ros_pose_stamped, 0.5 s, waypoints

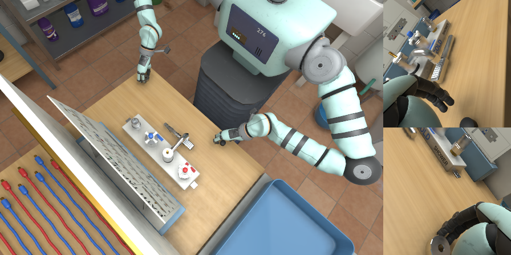R 335 -289 13, 0 0 -100, 95 33 0, 27, tips 13 17 105, 20 57 106, 5 57 106. L 302 169 43, 0 0 -100, -79 61 0, 42, tips 13 -12 104, 20 -66 105, 5 -67 105. Base. Camera 653 234 881, -32 -21 -92, -71 70 9
right_pose: {position: {x: 0.3347, y: -0.2893, z: 0.0127}, orientation: {x: 0.581, y: 0.814, z: 0.001, w: 0.001}}
right_gripper: {position: 0.0275}
right_thumb: {thumb_x: 0.0129, thumb_y: 0.0170, thumb_z: 0.1050}
right_index: {index_x: 0.0202, index_y: 0.0570, index_z: 0.1060}
right_middle: {middle_x: 0.0053, middle_y: 0.0573, middle_z: 0.1058}
left_pose: {position: {x: 0.3020, y: 0.1690, z: 0.0429}, orientation: {x: -0.439, y: 0.898, z: 0.001, w: 0.000}}
left_gripper: {position: 0.0417}
left_thumb: {thumb_x: 0.0126, thumb_y: -0.0123, thumb_z: 0.1043}
left_index: {index_x: 0.0198, index_y: -0.0664, index_z: 0.1054}
left_middle: {middle_x: 0.0053, middle_y: -0.0668, middle_z: 0.1052}
base: {forward: 0.0000, left: 0.0000, turn_left: 0.000}

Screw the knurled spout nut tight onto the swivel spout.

right_pose: {position: {x: 0.3414, y: -0.2765, z: 0.0370}, orientation: {x: 0.579, y: 0.815, z: -0.001, w: 0.001}}
right_gripper: {position: 0.0096}
right_thumb: {thumb_x: 0.0148, thumb_y: 0.0383, thumb_z: 0.0988}
right_index: {index_x: 0.0182, index_y: 0.0466, index_z: 0.1024}
right_middle: {middle_x: 0.0053, middle_y: 0.0482, middle_z: 0.1015}
left_pose: {position: {x: 0.2999, y: 0.1684, z: 0.0374}, orientation: {x: -0.438, y: 0.899, z: 0.002, w: 0.000}}
left_gripper: {position: 0.0432}
left_thumb: {thumb_x: 0.0126, thumb_y: -0.0121, thumb_z: 0.1043}
left_index: {index_x: 0.0200, index_y: -0.0670, index_z: 0.1054}
left_middle: {middle_x: 0.0053, middle_y: -0.0674, middle_z: 0.1050}
base: {forward: 0.0000, left: -0.0001, turn_left: -0.001}
